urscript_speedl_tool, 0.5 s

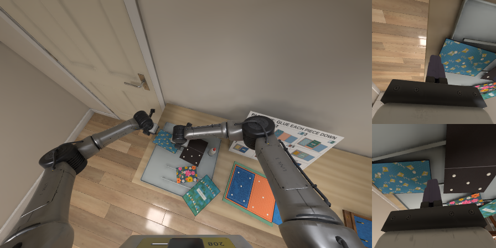R -34 742 200, -3 100 0, 94 2 -34, 0. L -209 745 282, 7 100 1, 94 -6 -34, 0. Base. Head 0 66. Camera 803, 0 91 41, 100 0 0

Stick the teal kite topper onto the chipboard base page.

speedl(in_tool([-0.002, 0.009, 0.013, -0.03, 0.02, 0.16]), a=5) # right
rq_move(255) # right
speedl(in_tool([0.003, 0.000, 0.007, 0.08, -0.05, 0.17]), a=5) # left
rq_move(255) # left
set_base([0.000, 0.000, 0.000])
set_head([0.00, 0.00])
